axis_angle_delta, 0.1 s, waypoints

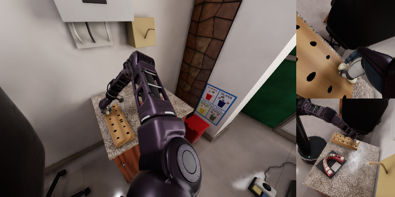R 500 -404 61, 11 -8 -99, 60 80 0, 9, tips 13 24 104, 13 54 105, 6 37 55, -8 34 49, -18 33 45. Base. Head -69 39. Camera 82 -83 543, 28 -72 -63, -93 -37 0

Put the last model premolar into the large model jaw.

position: 0.0 0.1 4.2; rotation: -0.21 -0.12 -0.97 0.5; gripper: 0.0; thumb: 0.1 1.0 -0.3; index: 0.2 -1.1 -0.3; middle: 0.0 0.1 -0.2; ring: 0.0 0.1 -0.2; little: 0.0 0.1 -0.2
base: 0.0 0.1 0.1
head: 0.2 0.0
